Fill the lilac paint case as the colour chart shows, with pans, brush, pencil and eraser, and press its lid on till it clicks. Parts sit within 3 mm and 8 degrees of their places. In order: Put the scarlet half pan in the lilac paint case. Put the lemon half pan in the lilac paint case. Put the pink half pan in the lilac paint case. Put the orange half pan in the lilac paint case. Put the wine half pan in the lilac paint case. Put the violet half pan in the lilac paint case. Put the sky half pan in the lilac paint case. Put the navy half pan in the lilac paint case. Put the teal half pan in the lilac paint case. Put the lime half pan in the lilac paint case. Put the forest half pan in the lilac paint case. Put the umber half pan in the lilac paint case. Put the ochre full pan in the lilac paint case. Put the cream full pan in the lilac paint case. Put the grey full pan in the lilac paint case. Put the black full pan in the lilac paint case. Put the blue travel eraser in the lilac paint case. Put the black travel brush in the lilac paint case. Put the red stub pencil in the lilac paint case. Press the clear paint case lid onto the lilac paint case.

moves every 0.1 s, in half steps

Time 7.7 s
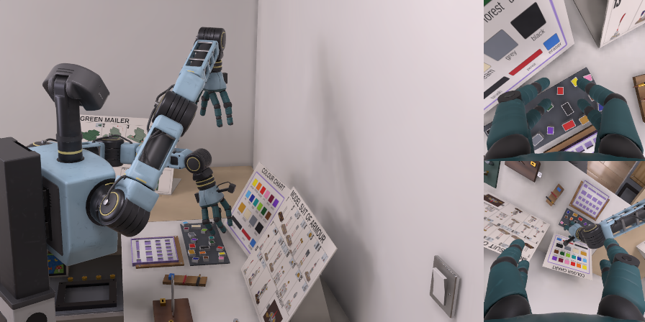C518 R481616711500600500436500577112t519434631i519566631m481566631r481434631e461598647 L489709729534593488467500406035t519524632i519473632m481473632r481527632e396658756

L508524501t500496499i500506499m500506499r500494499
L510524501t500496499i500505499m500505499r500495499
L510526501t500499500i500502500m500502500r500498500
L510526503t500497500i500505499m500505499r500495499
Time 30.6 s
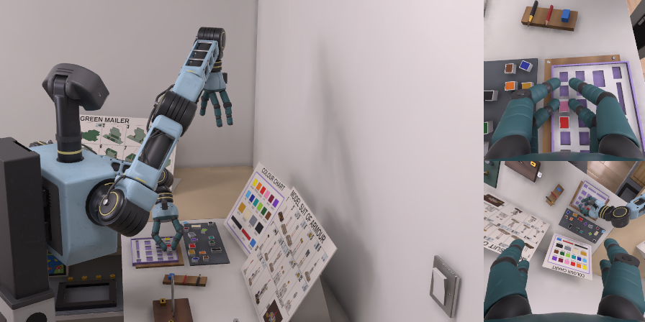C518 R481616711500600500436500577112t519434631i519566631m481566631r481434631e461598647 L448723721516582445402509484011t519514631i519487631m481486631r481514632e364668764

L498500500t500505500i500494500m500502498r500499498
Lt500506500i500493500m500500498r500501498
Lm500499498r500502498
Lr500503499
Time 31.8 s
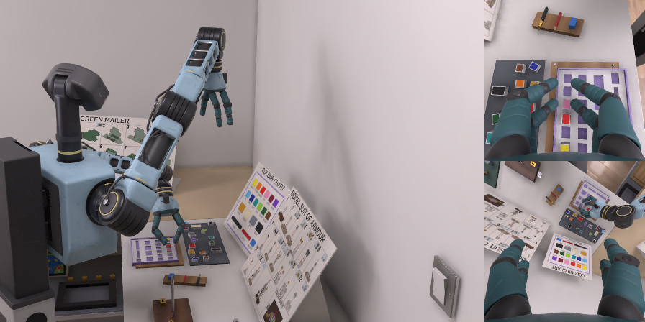C518 R481616711500600500436500577112t519434631i519566631m481566631r481434631e461598647 L450717722521583448404508473014t519515630i519485630m481485630r481516630e363666765

L573480489511390513500t500503501e534478503
L585492490509374515500e556482499
L592496491508366517500e583490490
L592498493506364518500
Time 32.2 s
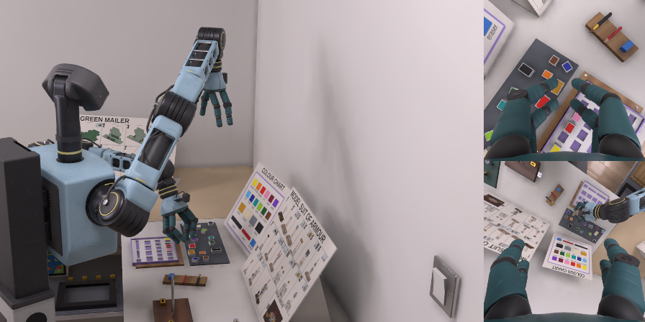C518 R481616711500600500436500577112t519434631i519566631m481566631r481434631e461598648 L462715721538588472435503424019t519518631i519483631m481483631r481517631e370664765

L590498495504364518500
L584502498502370516500
L574508501499380514500
L554524499499410510500e584512456
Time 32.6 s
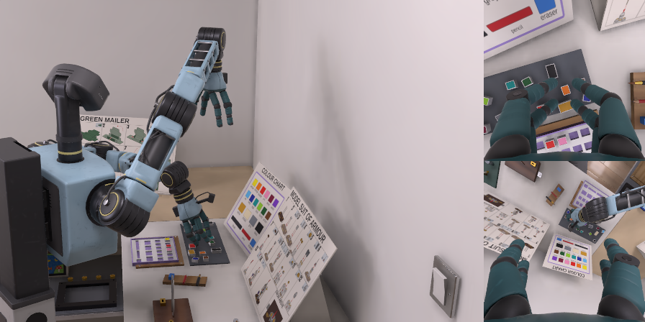C518 R481616711500600500436500577112t519434631i519566631m481566631r481434631e461598648 L476716722538592499498500400019t519518631i519483631m481483631r481518631e388665760

L534536499499440506500e555514467
L516534498
hold
hold
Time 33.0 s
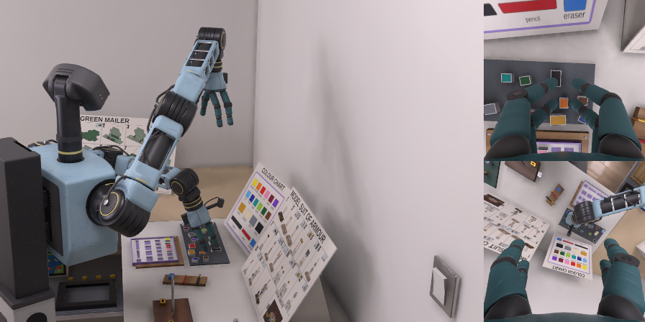C518 R481616711500600500436500577112t519434631i519566631m481566631r481434631e461598647 L480720722535593508523500403019t519518631i519483631m481483631r481518631e394666756

hold
hold
L500500498
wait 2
L498506498
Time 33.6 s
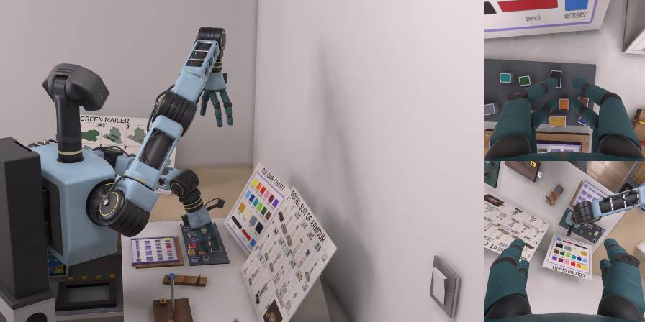C518 R481616711500600500436500577112t519434631i519566631m481566631r481434631e461598647 L480721722535593508524500403019t519518631i519483631m481483631r481518631e395667756

L496514498502498500500
L496520498
L496522498
L498520498
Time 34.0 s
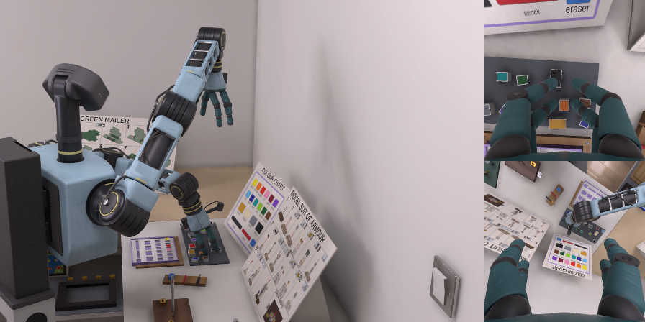C518 R481616711500600500436500577112t519434631i519566631m481566631r481434631e461598647 L480724722535593509525500403019t519518631i519483631m481483631r481518631e394668755

L498514498t500496500i500504500m500504500r500496500
L498508498
Lt500500501i500501500m500501500r500499500
Lt500498499i500505498m500505498r500494498
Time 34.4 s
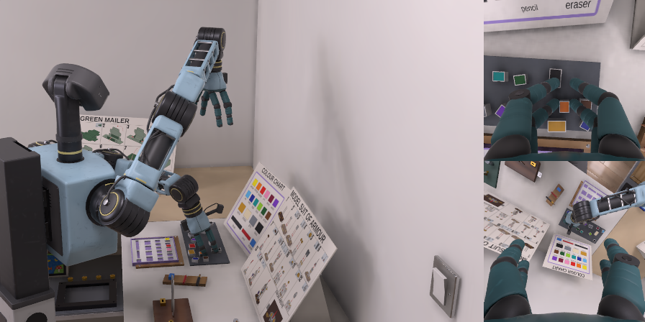C518 R481616711500600500436500577112t519434631i519566631m481566631r481434631e461598647 L480725722535593509525500403014t519516631i519485631m481485631r481516631e394669755

Lt500494498i500510496m500510496r500489496
Lt500491496i500514494m500514494r500485494
L498498500i500510496
L498484500
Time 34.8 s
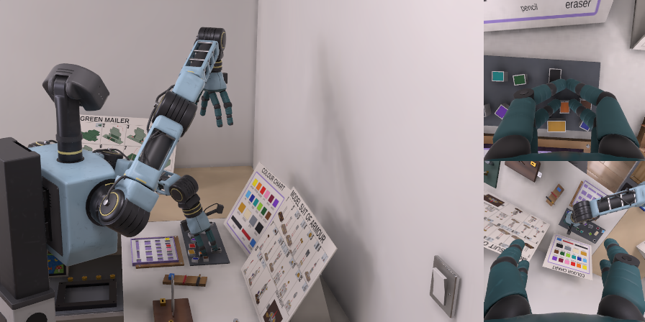C518 R481616711500600500436500577112t519434631i519566631m481566631r481434631e461598647 L480725722535593509525500403000t519509628i519496627m481487630r481514630e394669755

L498466500500502500500t500501501i500499501m500508498r500491497
L492444501500512498500t500505502i500493503m500502500r500497499
L482434504502528496500
L463446512503556494500t500501500i500499500m500508497r500492497e443470538
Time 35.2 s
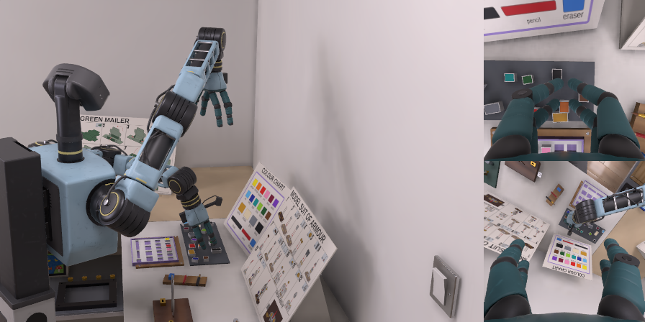C518 R481616711500600500436500577112t519434631i519566631m481566631r481434631e461598647 L478717723537593507517500401006t519513630i519491629m481486631r481515631e393666757

L445466517505580489500t500495498i500507497m500513495r500487495
L428484523505602485500i500508496m500513494
L420494526502614482500
L414496530498620480500i500503499m500512495
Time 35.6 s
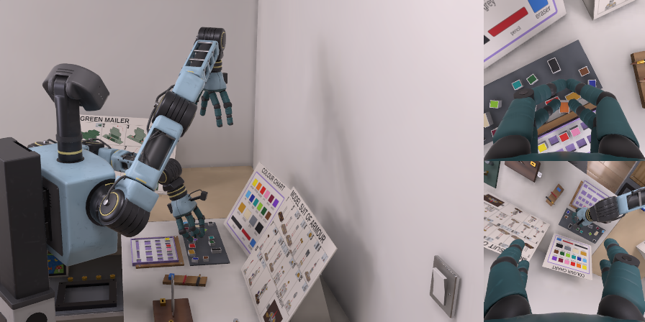C518 R481616711500600500436500577112t519434631i519566631m481566631r481434631e461598647 L468715726542590488467503406000t519509628i519496627m481487630r481514630e378663763

L413498532496622480500t500504502i500494503m500503499r500496499
L413496534492622481500t500505502r500497499
L413498534490622481500t500503501i500496501m500505498r500495498
L421502534486614483500t500497499i500504498m500510496r500490496
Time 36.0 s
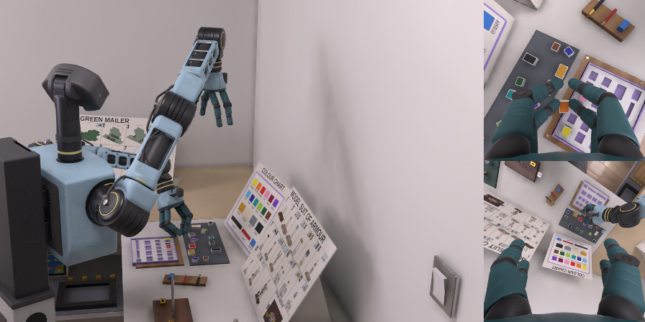C518 R480616711500600500436500577112t519434631i519566631m481566631r481434631e461598647 L454714731534586461417507444005t519513630i519491629m481486631r481514631e362663766

L430512529487600487500t500495498i500507497m500512495r500488495e484504500
L450524519489572491500t500495498i500507497m500513495r500487495e500508498
L469534511493546495500i500504498
L484530504t500501500i500498500m500508497r500492497
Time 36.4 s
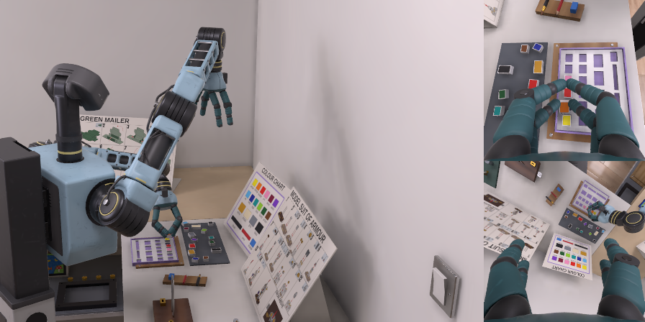C518 R481616711500600500436500577112t519434631i519566631m481566631r481434631e461598647 L447718734520582446403509478000t519509628i519496627m481487630r481514630e359664766

L492520501t500505501i500493502m500503499r500497499
hold
Lt500500501i500500501m500508497r500492497
Lt500495499i500508498m500513495r500487495
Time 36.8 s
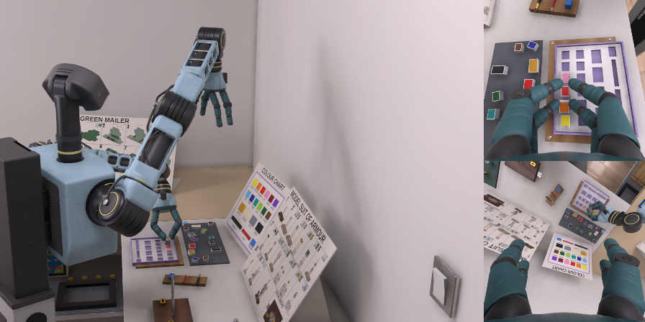C518 R481616711500600500436500577112t519434631i519566631m481566631r481434631e461598647 L446720734519582445402509481004t519512630i519491629m481486630r481514630e360665765

Lt500494498i500509497r500486495
Li500506497m500513495
Lt500504503i500491504m500500501r500500501
Lt500505503
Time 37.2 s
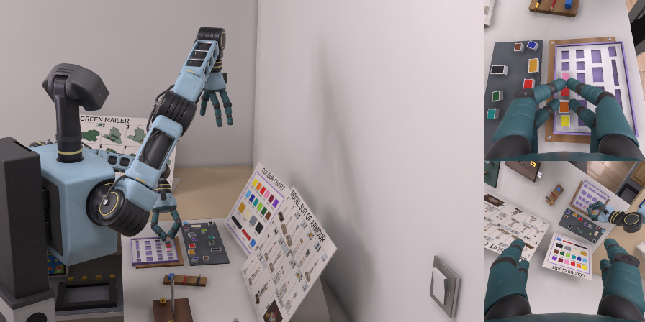C518 R481616711500600500436500577112t519434631i519566631m481566631r481434631e461598647 L446720734519582445402509481002t519511630i519493629m481485631r481515631e360665765

Lt500504502
Li500496501
Lm500502500r500498500
hold
L500506496500500502500m500503499r500497499
L500512496
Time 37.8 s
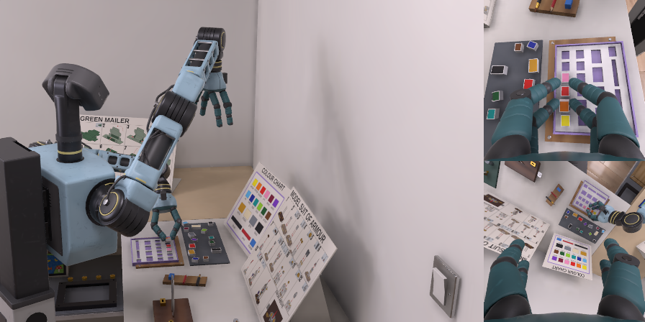C518 R481616711500600500436500577112t519434631i519566631m481566631r481434631e461598647 L446720734518582445402509481011t519514631i519487631m481485632r481515632e360665765

L500518496r500497499
L500516498m500503499r500497499
L498512498
L496506500r500496499
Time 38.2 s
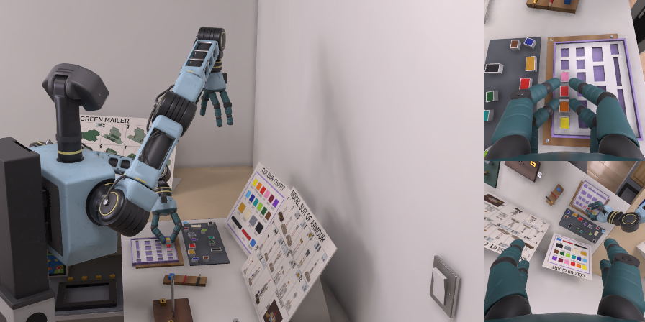C518 R481616711500600500436500577112t519434631i519566631m481566631r481434631e461598647 L446722734518582445402508481011t519514631i519487631m481485632r481515632e360666765

L494502501m500504498
Lr500496498
L498500500
Lt500506500i500494500m500498499r500503499
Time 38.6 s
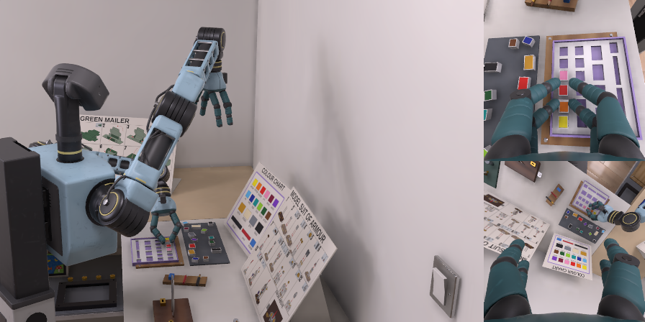C518 R481616711500600500436500577112t519434631i519566631m481566631r481434631e461598647 L445723734518582445402509481011t519514631i519487631m481485631r481514631e360666765

Lm500497499r500504499
Lm500497499r500505499
Li500497500m500497500r500504500
L500496498
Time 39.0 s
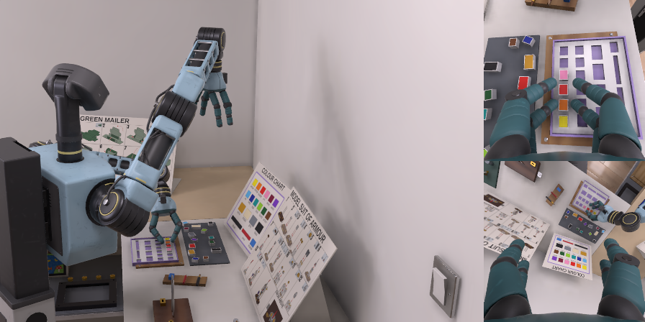C518 R481616711500600500436500577112t519434631i519566631m481566631r481434631e461598647 L445723735518582445402508481022t519519631i519481631m481482630r481518630e360666765

L500480498m500498501
L502464502r500501501
L512450521504502504500
L524448546511506507500
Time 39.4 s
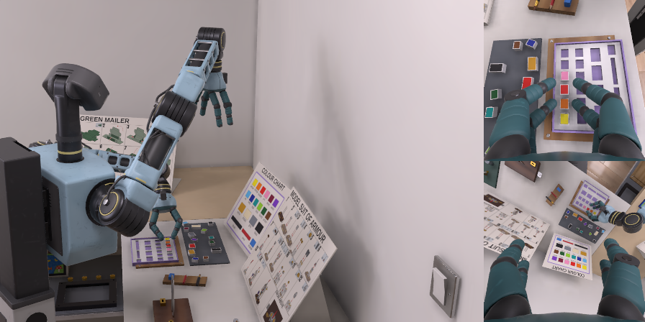C518 R481616711500600500436500577112t519434631i519566631m481566631r481434631e461598647 L446719735518582446402508481023t519520631i519480631m481480631r481520631e360665765

L542462584521510512500
L557480611528514515500
L562498623532516515500
L557512615532514515500
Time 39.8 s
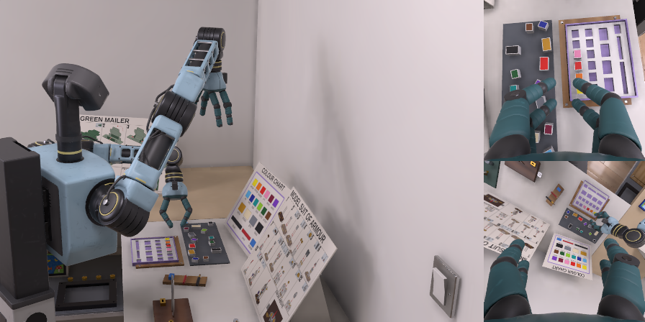C518 R481616711500600500436500577112t519434631i519566631m481566631r481434631e461598647 L453715750509588454401503488023t519520631i519480631m481480631r481520631e372662765

L542526584525510510500e589486482
L525536552517506506500
L512530525510504503500
hold
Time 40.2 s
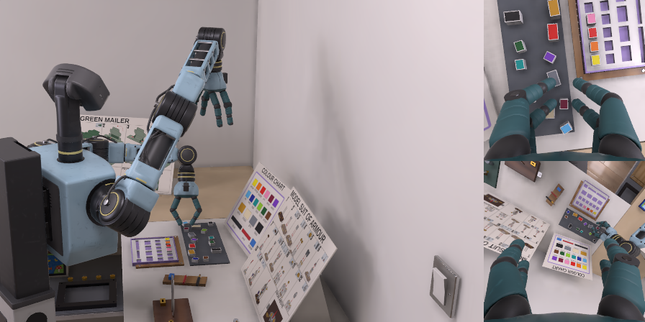C518 R481616711500600500436500577112t519434631i519566631m481566631r481434631e461598647 L458720762502593463400499493023t519520631i519480631m481480631r481520631e383661762

hold
L500502500
hold
hold
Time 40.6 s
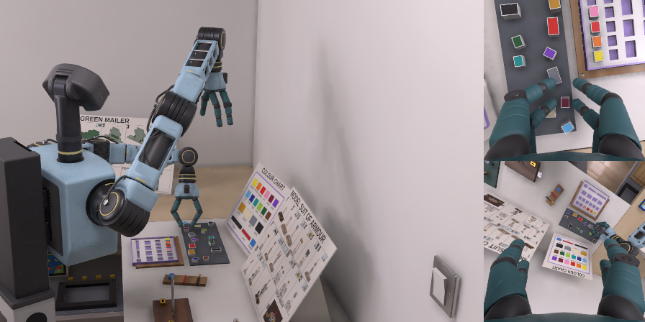C518 R481616711500600500436500577112t519434631i519566631m481566631r481434631e461598647 L458721762502593464400500493023t519520631i519480631m481480631r481520631e384661762

L498510496
L496522496
L496528496
L498524496t500495500i500505500m500505500r500495500
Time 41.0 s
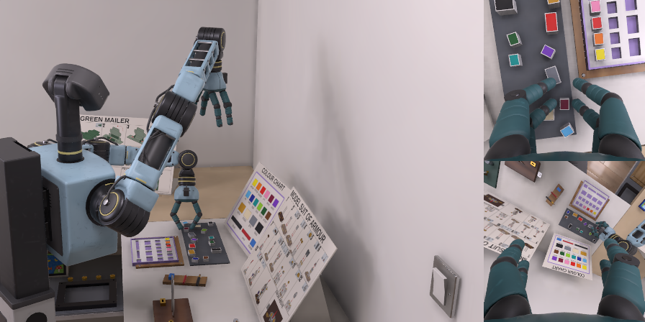C518 R481616711500600500436500577112t519434631i519566631m481566631r481434631e461598647 L458724762502593464400499493023t519520631i519480631m481480631r481520631e383662762

L500516498
L500508498502500498500t500495500i500505500m500505500r500495500
Lt500498499i500503499m500504499r500497499
L498498498t500495498i500508497m500509497r500492497
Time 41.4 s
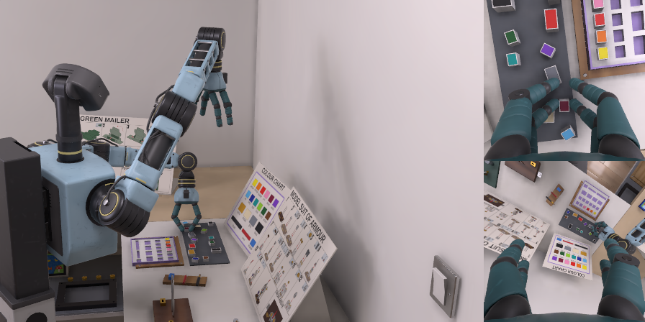C518 R481615711500600500436500577112t519434631i519566631m481566631r481434631e461598647 L458725762503593465400501493012t519514631i519486631m481484631r481515631e383663762

L498482498t500495498r500491497
L497460494i500506498m500509497
L495440472496498498500t500497499i500504499m500509497r500491497
L489434443492496497500t500504502i500495503m500500501r500499501
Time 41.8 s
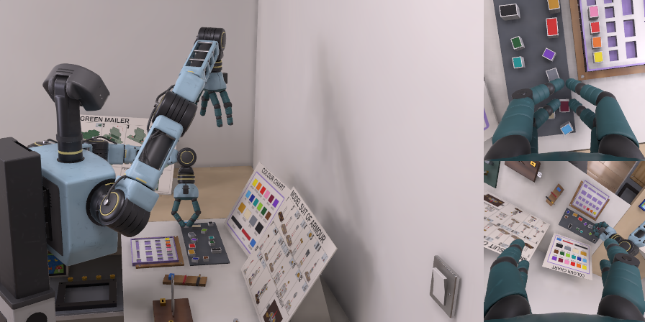C518 R481616712500600500436500577112t519434631i519566631m481566631r481434631e461598647 L458720761503593464400501493000t519509629i519492628m481486631r481514631e382662763

L480448399485492495500i500494503
L473468364479490492500
L468484336475490490500e441516510
L465492324473488489500m500502499r500498499e442516507
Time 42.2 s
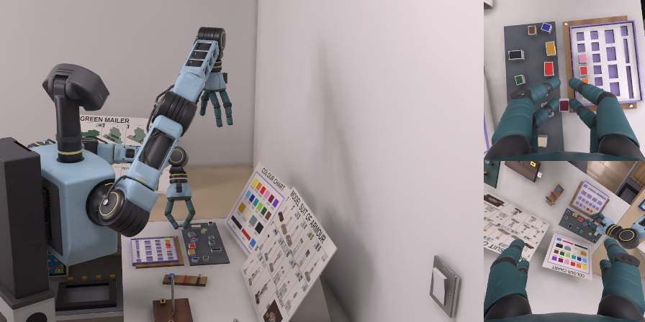C518 R481616711500600500436500577112t519434631i519566631m481566631r481434631e461598647 L455714741510589456401505488011t519514631i519487631m481485632r481515632e374662765

L465500324473490489500m500503499
L467508338475490488500r500497499
L474524378m500503499r500497499
L484534421487496493500
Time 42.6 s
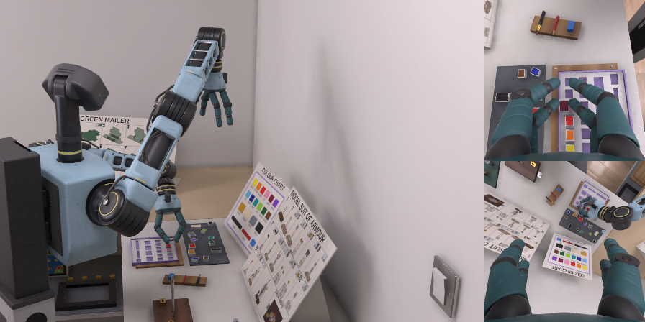C518 R481616711500600500436500577112t519434631i519566631m481566631r481434631e461598647 L450716720516584448402508482011t519514631i519487631m481485632r481515632e367665765

L492530459492498497500m500504499
L496520480
Lm500504498r500496498
hold
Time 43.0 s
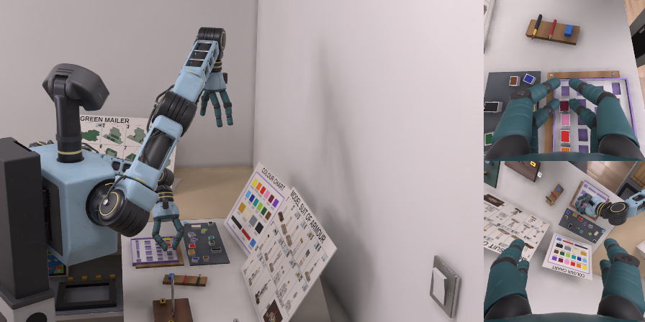C518 R481616711500600500436500577112t519434631i519566631m481566631r481434631e461598647 L450719715518582445402509481011t519514631i519487631m481486631r481515631e366668765

hold
hold
Lm500504499
Lm500505499
Lr500496499
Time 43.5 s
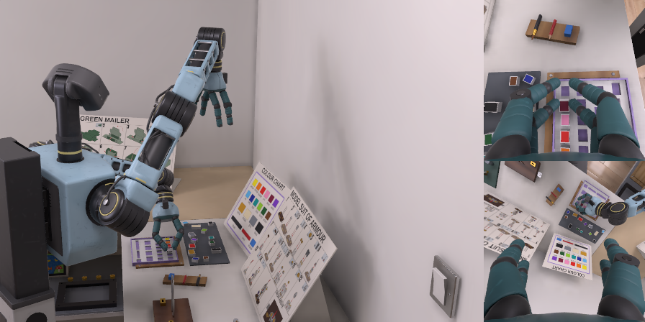C518 R481616711500600500436500577112t519434631i519566631m481566631r481434631e461598647 L450720715518582445402509481011t519514631i519487631m481486631r481514631e366668765

Lr500495499
hold
hold
L500508498500502500500m500505498r500495498
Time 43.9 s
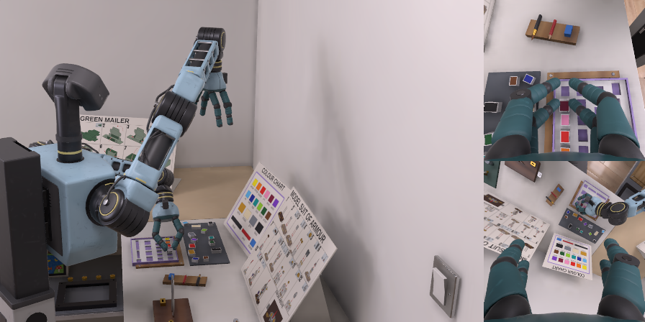C518 R481616711500600500436500577112t519434631i519566631m481566631r481434631e461598647 L450720715518582445402509481011t519514631i519487631m481486631r481514631e366668765

L500514498
L500520498
L500518498500502500500m500506498r500494498
L498512498
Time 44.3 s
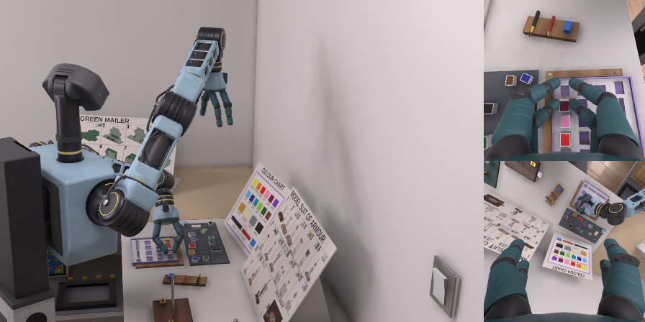C518 R481616711500600500436500577112t519434631i519566631m481566631r481434631e461598647 L450722715517581445402509482011t519514631i519487631m481486631r481514631e366669764

L494506499
L494502501
hold
L498500500
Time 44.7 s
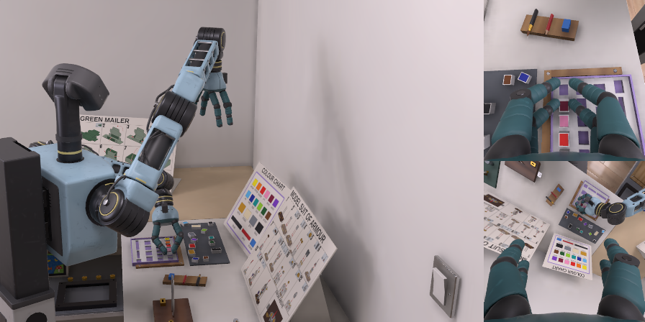C518 R481616711500600500436500577112t519434631i519566631m481566631r481434631e461598647 L449723715517581445402509483011t519514631i519487631m481486631r481514631e366669764

Lt500506500i500494500m500500498r500500498
Lm500499498r500502498
Lm500498498r500503499
Lm500498499r500503500
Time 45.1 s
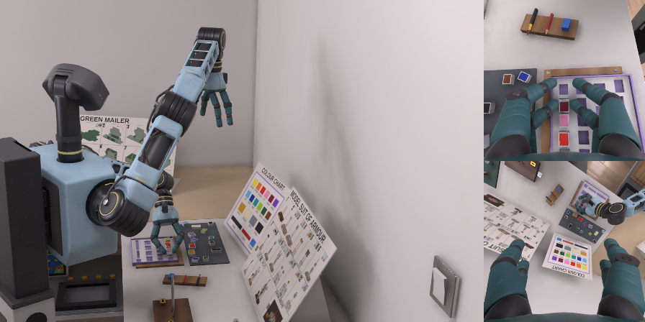C518 R481616711500600500436500577112t519434631i519566631m481566631r481434631e461598647 L449723716517581445402509483022t519519631i519481631m481484630r481516630e366669764

L500496498m500497500r500503501
L500480498i500499500m500497501r500503501
L502464500502496500500
L511450511504482502500m500498501
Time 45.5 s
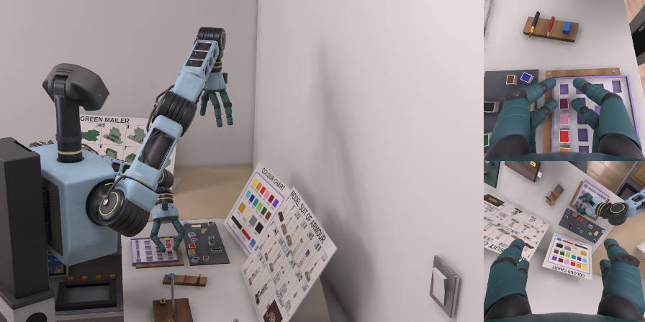C518 R481616711500600500436500577112t519434631i519566631m481566631r481434631e461598647 L449720716517582445402509482023t519520631i519480631m481481630r481519631e366668764

L525448528509464505500m500499501
L547462554513438511500
L565478574516414517500e517468506
L579492593516396521500
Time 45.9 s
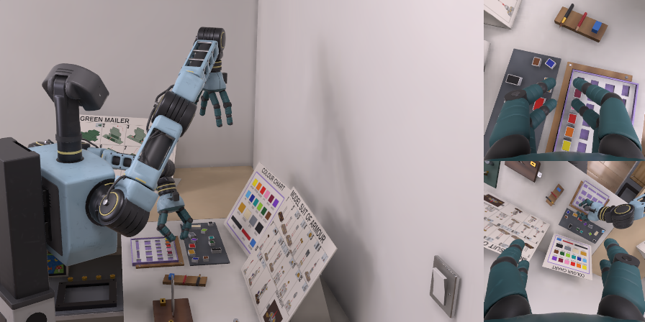C518 R480616711500600500436500577112t519434631i519566631m481566631r481434631e461598647 L456715724528586458412505452023t519520631i519480631m481480631r481519631e366664765

L584498601516388525500
L580506597514394523500
L568512586510406521500
L548526562507432515500
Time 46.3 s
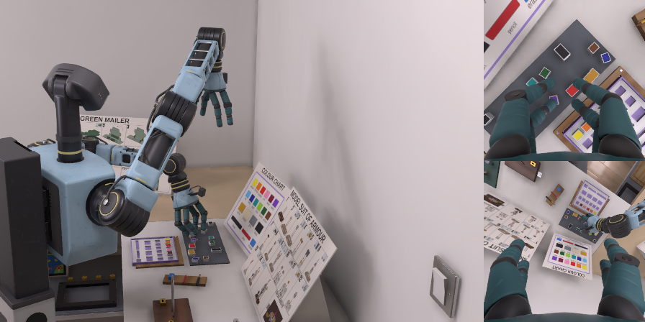C518 R481616711500600500436500577112t519434631i519566631m481566631r481434631e461598647 L468716740533592480449500414023t519520631i519480631m481480631r481519631e374661765

L528536538505458510500
L514532517
L505520506502490500500
hold
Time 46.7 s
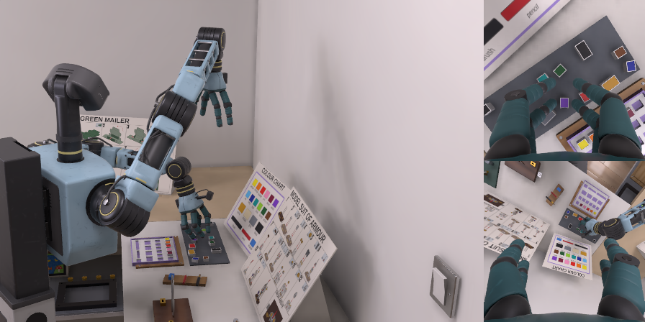C518 R481616711500600500436500577112t519434631i519566631m481566631r481434631e461598647 L471720743533593486461500408023t519520631i519480631m481480631r481519631e378663764

hold
hold
hold
L500512498
L500522498
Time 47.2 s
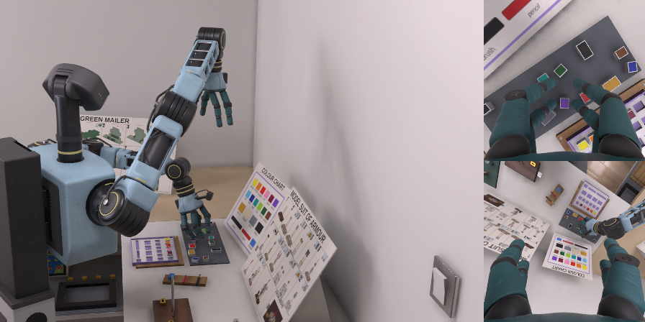C518 R481616711500600500436500577112t519434631i519566631m481566631r481434631e461598647 L471721743533593486461500408023t519520631i519480631m481480631r481519631e377663764

L500528498
L500524498t500495500i500505500m500505500r500496500
L500516498
Lt500495500i500505500m500505500r500496500
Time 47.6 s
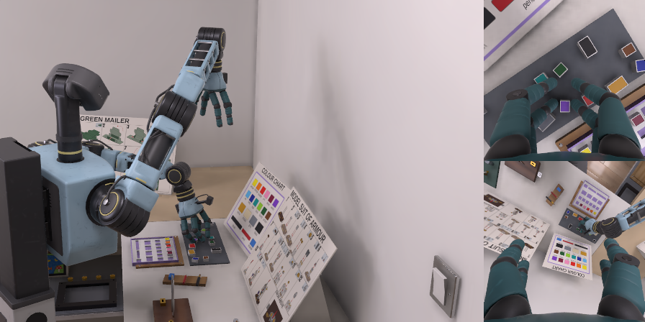C518 R481616711500600500436500577112t519434631i519566631m481566631r481434631e461598647 L471725743533593486461500408017t519516631i519483631m481483631r481517631e378665763

L500502496500498500500t500498499i500503499m500502499r500499500
Lt500495498i500507497m500508497r500494498
Lt500492497i500512495m500513495r500488496
Lt500491497i500514495m500516495r500486495
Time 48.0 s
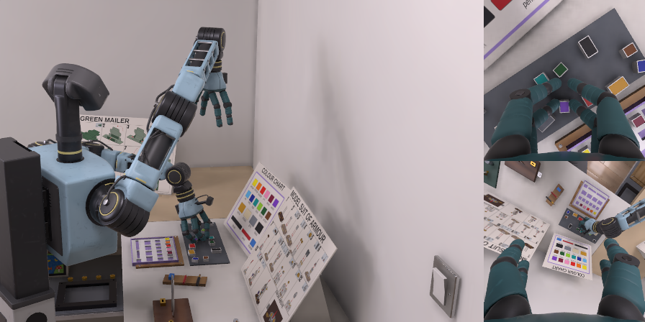C518 R481616711500600500436500577112t519434631i519566631m481566631r481434631e461598647 L471725743533593486462500408004t519510629i519490629m481486630r481514630e378665763

Lt500494498i500510496m500514495
L500498498t500506503i500492504m500500501r500499501
L500482498
L497462494500502500500t500505502
